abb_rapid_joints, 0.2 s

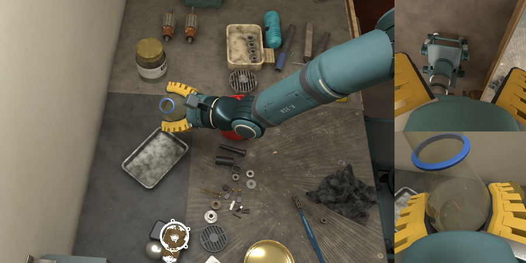R joints 48 36 -39 106 -142 39 -33, 103 -816 184, -30 -88 -36, -86 9 50, 58. L joints -33 42 -1 86 -18 64 42, 530 -80 310, 0 0 -100, 0 -100 0, 87. Torso joints 182. Camera 572 -728 921, -49 -3 -87, -7 100 0
T_ROB_R: MoveAbsJ [48.3,35.7,-38.9,105.9,-141.8,39.3,-33.0], vmax, fine, tool0;
T_ROB_R: g_MoveTo 57.8;
T_ROB_L: MoveAbsJ [-33.5,41.9,-1.3,86.3,-17.8,64.0,41.9], vmax, fine, tool0;
T_ROB_L: g_MoveTo 87.0;
Set_torso [182.5];

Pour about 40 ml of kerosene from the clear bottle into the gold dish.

T_ROB_R: MoveAbsJ [39.8,35.1,-41.0,112.5,-134.8,44.1,-40.4], vmax, fine, tool0;
T_ROB_R: g_MoveTo 51.4;
